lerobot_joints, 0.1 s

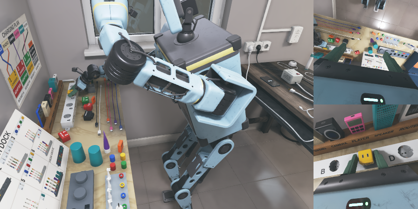R joints 47 44 -22 84 -145 47 17, 649 -437 860, 77 -1 -64, -2 -100 0, 49. L joints 134 3 -66 85 -66 115 -87, 363 -35 1269, 0 0 -100, 0 100 0, 110. Torso joints 454. Base. Camera 390 786 1580, -20 -79 -58, -97 23 2
{"right_j1.pos": 47.2, "right_j2.pos": 43.6, "right_j3.pos": -22.4, "right_j4.pos": 83.5, "right_j5.pos": -144.8, "right_j6.pos": 46.9, "right_j7.pos": 17.0, "right_grip.pos": 45, "left_j1.pos": 134.4, "left_j2.pos": 2.6, "left_j3.pos": -66.0, "left_j4.pos": 84.9, "left_j5.pos": -66.5, "left_j6.pos": 114.9, "left_j7.pos": -87.4, "left_grip.pos": 100, "t1.pos": 454.1, "forward.pos": 0.0, "left.pos": 0.0, "turn_left.pos": 0.0}

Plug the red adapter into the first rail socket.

{"right_j1.pos": 46.8, "right_j2.pos": 44.4, "right_j3.pos": -22.2, "right_j4.pos": 84.9, "right_j5.pos": -144.6, "right_j6.pos": 47.6, "right_j7.pos": 17.2, "right_grip.pos": 45, "left_j1.pos": 134.3, "left_j2.pos": 2.6, "left_j3.pos": -66.1, "left_j4.pos": 84.9, "left_j5.pos": -66.5, "left_j6.pos": 114.9, "left_j7.pos": -87.4, "left_grip.pos": 100, "t1.pos": 454.1, "forward.pos": 0.2, "left.pos": -0.1, "turn_left.pos": 0.0}
